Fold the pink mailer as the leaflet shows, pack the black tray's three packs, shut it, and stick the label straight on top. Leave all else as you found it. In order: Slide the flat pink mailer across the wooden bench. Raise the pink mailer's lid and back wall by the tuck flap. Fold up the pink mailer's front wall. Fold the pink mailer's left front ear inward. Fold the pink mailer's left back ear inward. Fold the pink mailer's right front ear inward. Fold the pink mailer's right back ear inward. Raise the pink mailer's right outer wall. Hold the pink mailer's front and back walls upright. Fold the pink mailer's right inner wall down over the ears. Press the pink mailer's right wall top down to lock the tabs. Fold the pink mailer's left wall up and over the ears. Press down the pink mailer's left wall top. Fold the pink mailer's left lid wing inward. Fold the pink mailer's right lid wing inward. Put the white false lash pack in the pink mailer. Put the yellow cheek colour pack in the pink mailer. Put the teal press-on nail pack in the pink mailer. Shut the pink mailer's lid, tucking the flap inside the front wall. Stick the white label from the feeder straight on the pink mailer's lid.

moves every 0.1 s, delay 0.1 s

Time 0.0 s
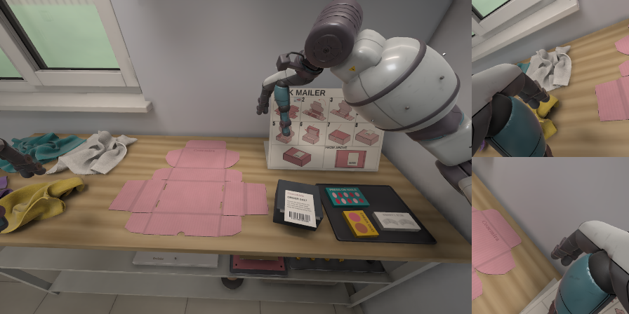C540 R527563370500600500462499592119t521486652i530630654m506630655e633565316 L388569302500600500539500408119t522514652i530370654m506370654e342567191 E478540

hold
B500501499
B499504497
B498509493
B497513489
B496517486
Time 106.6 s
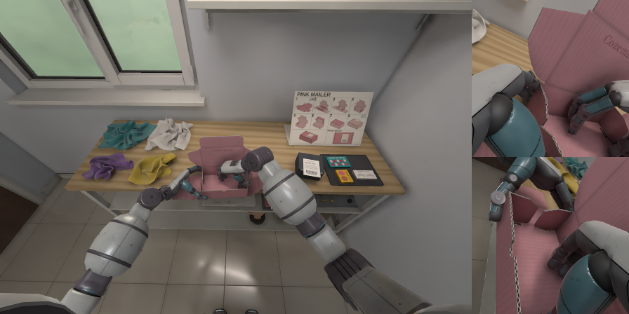C550 R493681363500600502412500547072t521512653i530606654m506603654e581647264 L461679359588547508508501400119t518516649i529361646m505366652e390645218 E501550

Rt500500501i500492500 Li500510503
hold
Rm499512502
Rt500499500
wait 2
R502491496t500501499m500499500
R503467493496501497500t500505499i500492500m500496500
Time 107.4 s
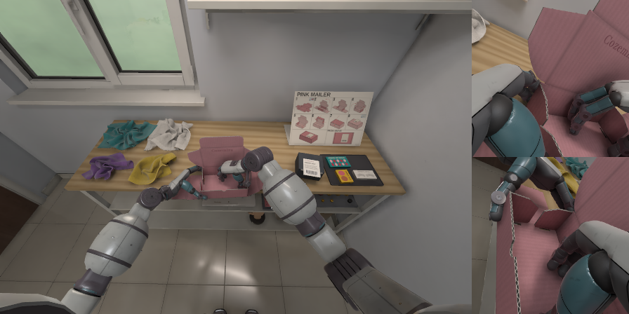C550 R493681363501600501412500547071t521512654i530603654m506605655e581647264 L461679359588547508508501400119t519516649i529363646m505366652e390645218 E501550

R505450494499504500500t500509500m500489499 Lt500486503i499509504m500513503
R511450492501506502500t500505500i500495500m500494499 L501501501499501500500
R518466490504510505500t500504500m500495500 L500501500500502500500
R523480492507514508500t500503500m500496500e512509463 L500501501500502500500
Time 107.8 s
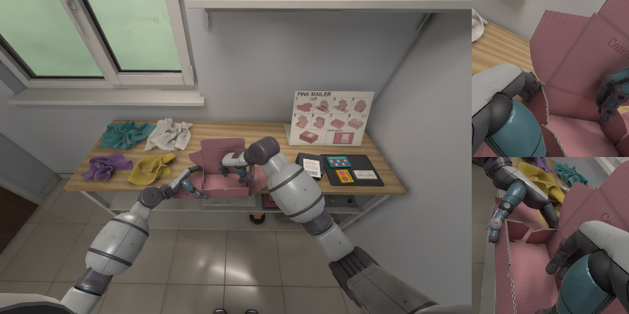C550 R496662359500600502415499552056t522519653i530595654m506597654e585646264 L462679359588547507507501400119t522516649i529365647m506366653e390645218 E501550

R525492493508516509500t500499500m500500501 L500502502499502500500t498485502i500510503m501512501
R525494494509516509500t500511499i500492499m500497499 L500502502499502500500
R525496494509515509500t500501500i500499500m500498500 L500502502499502500500
R525496495509515509500t500503500i500499500 L500501502500502500500t497486502i500511504
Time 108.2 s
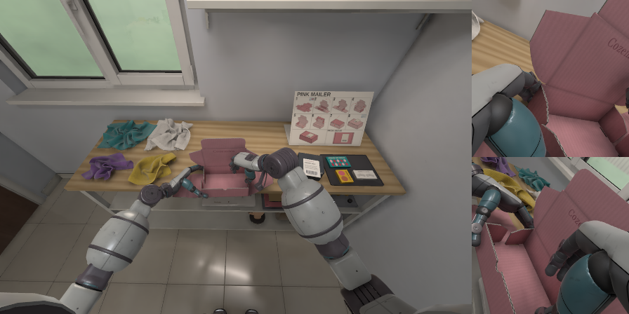C550 R505658357488598515430481568046t522525653i530589654m506594654e589650248 L462679360588547504504501400119t521515650i530364647m506366653e390645220 E501550

R525496495509516509500t500497500i500504500 L500501502500503500500
R524496496509515508500t500498500i500502500 L500502502
R523497505508512506500 L500502502499502500500
R521498516506508504500
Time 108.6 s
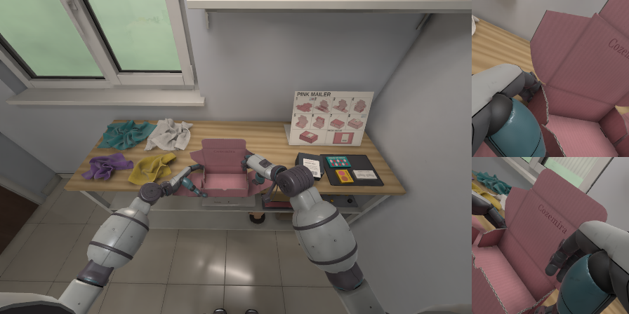C550 R515656357481593530449464578049t521523653i530592654m506593655e589653228 L462679361588547502501501400119t520515649i530364647m506366653e390645223 E501550

R518500524503505502500e498500506
R514501528e500499518
R510503529m500501500e501498523
R507506529e501497524
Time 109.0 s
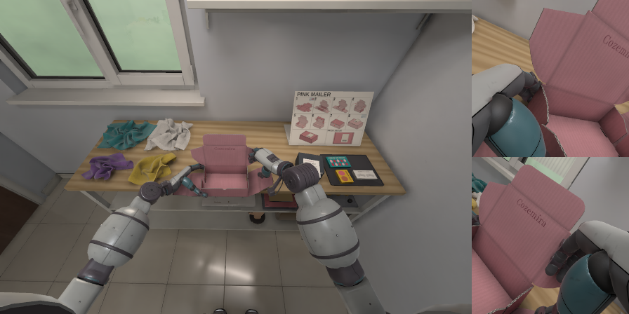C550 R522655367480592535455460579049t521523653i530593654m506592655e589653229 L462679361588547501501500400119t521515649i530364647m506366652e390645223 E501550

R504510529e499498522
R501512526e497498520
R500509517m499502500e497499512 Lt495486502i500512504m501512502
Re498500504
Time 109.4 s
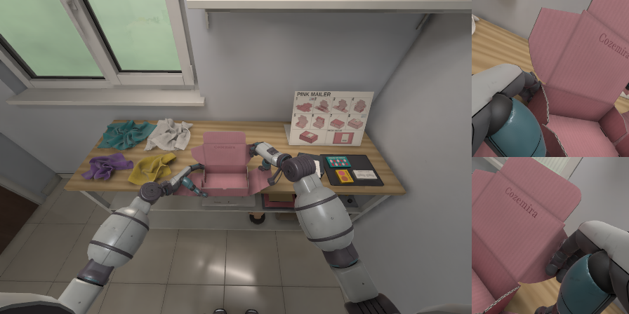C550 R523659378480592535454460579049t521523653i530593654m506592654e589652238 L462679361588547501501500400119t522515650i530364647m506366652e390645223 E501550

Rm499502500
Ri500501500m500502500
R498500497t500498500i500504500m500504500
R492495479t500495500i500508500m500508500
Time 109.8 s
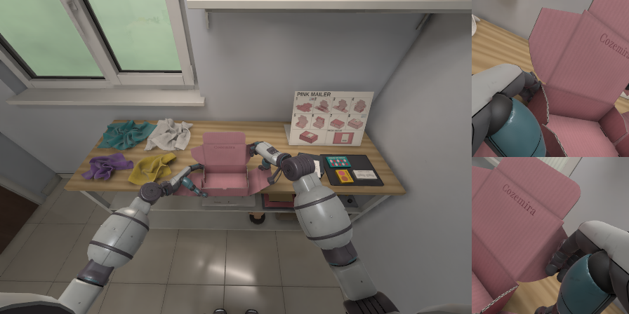C550 R523659379480591535455459579049t521523653i530592654m505593654e588652239 L462679361588547502502500400119t522515650i530364647m506366653e390645223 E501550

R483490460500499499500t500491500i500513500m500512500
R471488459500494495500t500489500i501516500m501515500
R462487471501489492500t500491500i500509500m501515500 L501501499500503500500
R457489485501486489500i500503500m501512500e496498521
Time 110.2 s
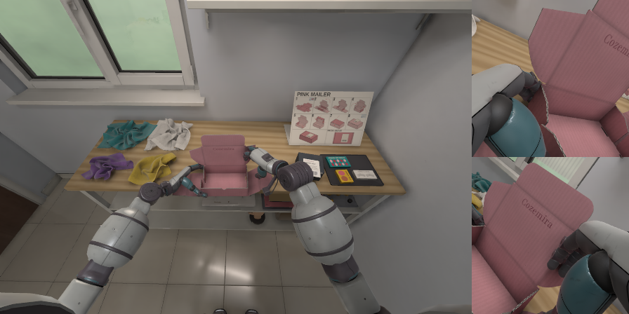C550 R515655366482592535449461577073t521513653i530608654m505606654e587654232 L462679361588547502502501400119t521515649i530364647m507366653e390645224 E501550

R457492494501484487500i500499500e494496533 L501501500500503501500
R457491498501484487500t500499500e494494540
R460491501501485488500i500499500m501500500e494493542 L500501499500502500500
R470494516501489492500m500498500 L500503499
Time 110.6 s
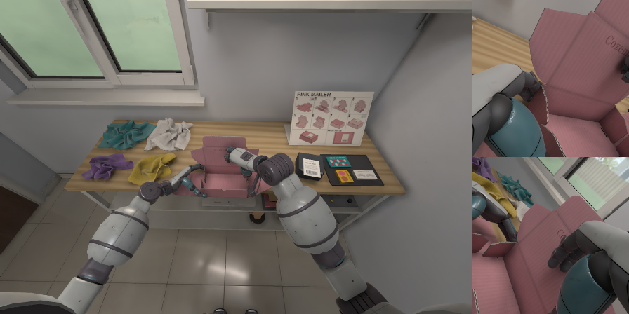C550 R498651362492593535428470563082t521509653i530608654m506615654e585652243 L462679361588547500499501400119t520515649i531364648m507366653e389645224 E501550

R483499533500493495500m500496500 L500505500499502500500
R494507543m499496500 L501506500
R499514544m499498500
R501521539500500501500m499500501
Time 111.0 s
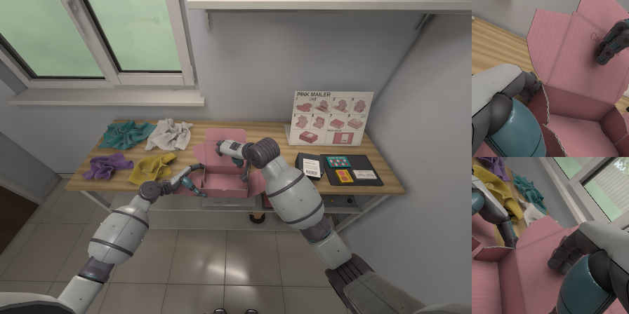C550 R492651376495594535421475556078t521509653i530608654m507608654e582648260 L462679361588547499498501400119t522515650i532364648m507366653e390645225 E501550

R501523532
R501517519m499502501 L501505499499501500500
hold
hold
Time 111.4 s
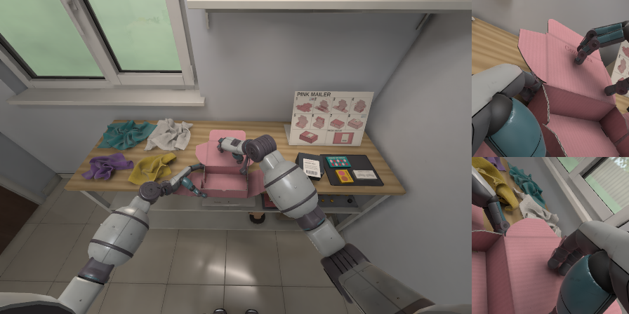C550 R492659386494594535421475556078t521509653i530608654m506607654e579646266 L462680361588547499498502400119t521515649i532364648m508366653e390645224 E501550

Lt495486502m500511501
hold
R500499498t500502500i500497500m500499500
R500488483t500506500i500494500m500495500
